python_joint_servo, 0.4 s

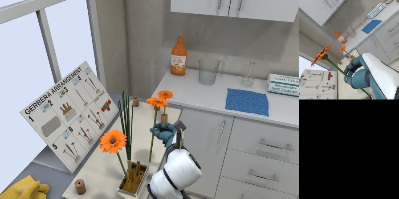R joints 51 18 106 -53 -103 123, 506 -488 232, 76 -61 -25, -65 -74 -18, 1, tips 15 39 125, 24 55 125, 7 55 126, -10 42 56, -22 42 51. Torso joints 215. Base. Camera 476 103 759, 7 -82 -57, -100 -8 0
arm.servo_j([0.894, 0.306, 1.857, -0.918, -1.796, 2.149])
arm.gripper.move(0.001)
arm.move_thumb(0.015, 0.039, 0.125)
arm.move_index(0.024, 0.055, 0.125)
arm.move_middle(0.007, 0.055, 0.126)
arm.move_ring(-0.010, 0.042, 0.056)
arm.move_little(-0.022, 0.042, 0.051)
torso.move(0.215)
base.move(0.000, 0.000, 0.000)

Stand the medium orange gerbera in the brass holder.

arm.servo_j([0.927, 0.404, 1.781, -0.659, -1.779, 2.221])
arm.gripper.move(0.000)
arm.move_thumb(0.016, 0.051, 0.120)
arm.move_index(0.023, 0.050, 0.123)
arm.move_middle(0.006, 0.048, 0.123)
arm.move_ring(-0.010, 0.042, 0.057)
arm.move_little(-0.021, 0.041, 0.052)
